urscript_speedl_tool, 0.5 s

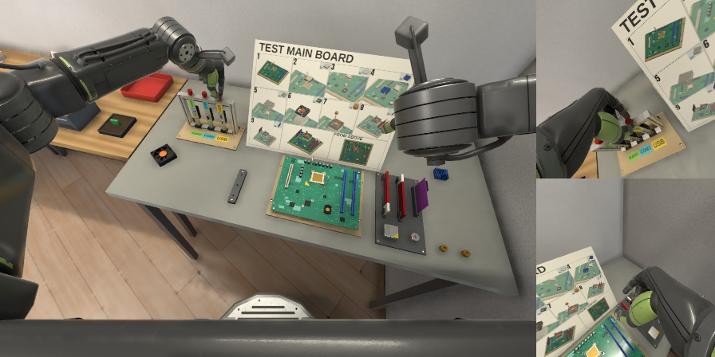R 245 311 325, -9 82 56, 97 -5 23, 19, tips 15 23 125, 15 70 125, 6 44 74, -10 40 66, -21 39 60. L -144 431 579, 0 100 0, -25 0 -97, 2, tips 16 -36 124, 16 -60 125, 7 -45 70, -10 -42 61, -22 -41 56. Base. Head 0 56. Camera 584, 0 83 56, 100 0 0

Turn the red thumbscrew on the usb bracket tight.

speedl(in_tool([0.000, 0.000, 0.000, 0.00, 0.00, 0.00]), a=5) # right
rq_move(205) # right
set_thumb([0.000, 0.000, 0.000]) # right
set_index([0.000, 0.000, 0.000]) # right
set_middle([0.000, 0.000, 0.000]) # right
set_ring([0.000, 0.000, 0.000]) # right
set_little([0.000, 0.000, 0.000]) # right
speedl(in_tool([0.000, 0.000, 0.000, 0.00, 0.00, 0.00]), a=5) # left
rq_move(255) # left
set_thumb([-0.004, -0.006, -0.002]) # left
set_index([0.003, 0.004, -0.002]) # left
set_middle([0.000, 0.000, 0.000]) # left
set_ring([0.000, 0.000, 0.000]) # left
set_little([0.000, 0.000, 0.000]) # left
set_base([0.000, 0.000, 0.000])
set_head([0.00, 0.00])
